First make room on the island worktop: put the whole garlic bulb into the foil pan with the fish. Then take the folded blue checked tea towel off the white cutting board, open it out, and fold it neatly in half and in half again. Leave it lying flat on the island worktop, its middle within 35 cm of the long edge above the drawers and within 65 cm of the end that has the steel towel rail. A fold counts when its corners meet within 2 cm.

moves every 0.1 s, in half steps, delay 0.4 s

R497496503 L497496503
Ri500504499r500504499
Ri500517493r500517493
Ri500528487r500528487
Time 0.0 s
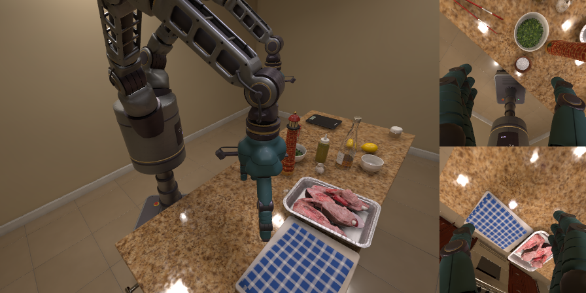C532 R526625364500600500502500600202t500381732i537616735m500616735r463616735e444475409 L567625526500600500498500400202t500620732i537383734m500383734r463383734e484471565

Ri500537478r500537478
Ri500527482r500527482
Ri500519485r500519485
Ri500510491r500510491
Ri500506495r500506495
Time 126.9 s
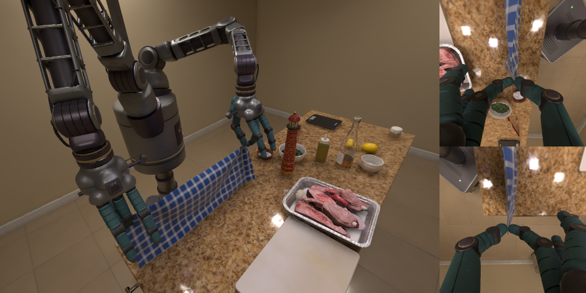C532 R419631358500600499570499428000t500471730i537625732m500500731r463624732e399453422 L526631466501600499430502572000t500517732i537375732m500490735r463375732e514520576

R435506565506500502500 L435506568e495490545
R435508565506500505500 L435508568e495494545
R437506562 L437510565
R444506560505502504500 L445508559
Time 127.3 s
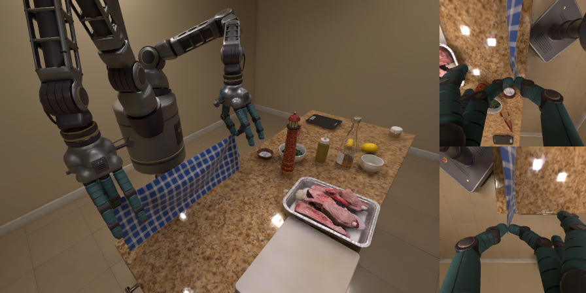C532 R406624371499600499570500428000t500471730i537625732m500500731r463624732e398446435 L514624478502600499430502572000t500517732i537375732m500490735r463375732e512511588

R458504546 L459506544
R473502527 L475502528
R487498510 L487502513
hold
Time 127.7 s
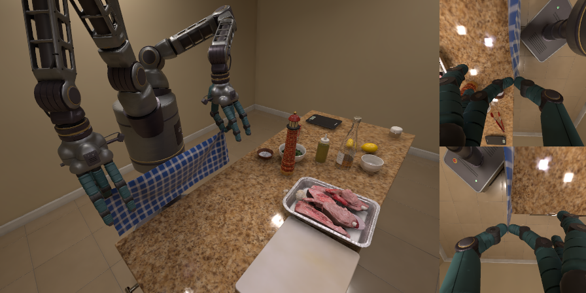C532 R393626384498600502570503429000t500471730i537625732m500500731r463624732e397443439 L500626492502600499430502572000t500517732i537375732m500490735r463375732e509507600

L499498502
hold
R496496505502500501500
hold
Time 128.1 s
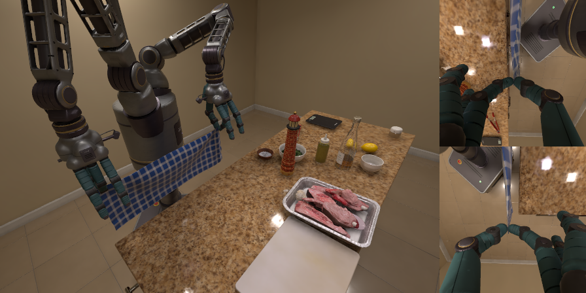C532 R387628391498600503569504428000t500471730i537625732m500500731r463624732e397443441 L494627498501600499430501572000t500517732i537375732m500490735r463375732e508505604

hold
hold
hold
hold
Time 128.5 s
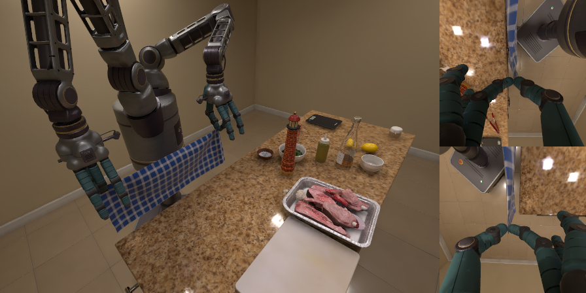C532 R387628390497600504569505428000t500471730i537625732m500500731r463624732e397443441 L494627498500600500430500572000t500517732i537375732m500490735r463375732e508506604

hold
hold
hold
hold
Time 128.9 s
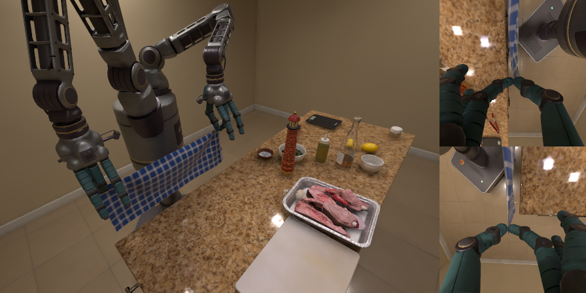C532 R387628391496600504569505428000t500471730i537625732m500500731r463624732e397443440 L494627498500600500430500572000t500517732i537375732m500490735r463375732e508506604

hold
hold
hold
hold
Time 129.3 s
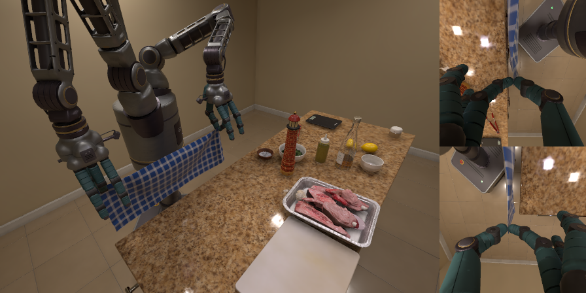C532 R387628391496600504569505428000t500471730i537625732m500500731r463624732e397443440 L494627498500600500430500572000t500517732i537375732m500490735r463375732e508506604

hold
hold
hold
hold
